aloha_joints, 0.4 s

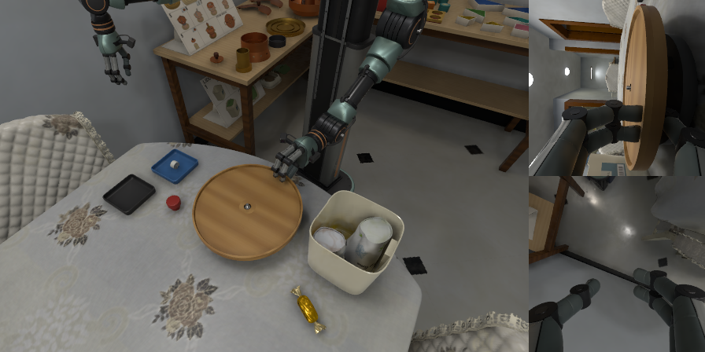R joints 21 24 72 23 -94 -48, 519 -422 114, 0 0 -100, 76 66 0, 39, tips 0 -29 145, 12 27 147, -12 28 147. L joints -22 -2 75 5 34 -5, 452 237 84, 100 6 -4, -4 -1 -100, 7, tips 0 42 146, 12 18 119, -12 18 119. Torso joints 835. Base. Camera 783 565 611, -45 -49 -75, -73 68 -1
[-0.377, -0.032, 1.317, 0.080, 0.591, -0.089, 0.05, 0.000, 0.042, 0.146, 0.012, 0.018, 0.119, -0.012, 0.018, 0.119, 0.368, 0.424, 1.256, 0.397, -1.643, -0.843, 0.31, 0.000, -0.029, 0.145, 0.012, 0.027, 0.147, -0.012, 0.028, 0.147, 0.835, 0.000, 0.000, 0.000]

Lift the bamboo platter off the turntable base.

[-0.395, -0.033, 1.360, 0.080, 0.576, -0.092, 0.00, 0.000, 0.027, 0.145, 0.012, 0.025, 0.111, -0.012, 0.025, 0.111, 0.368, 0.425, 1.255, 0.398, -1.644, -0.698, 0.31, 0.000, -0.029, 0.145, 0.012, 0.028, 0.147, -0.012, 0.028, 0.147, 0.835, 0.000, 0.000, 0.000]
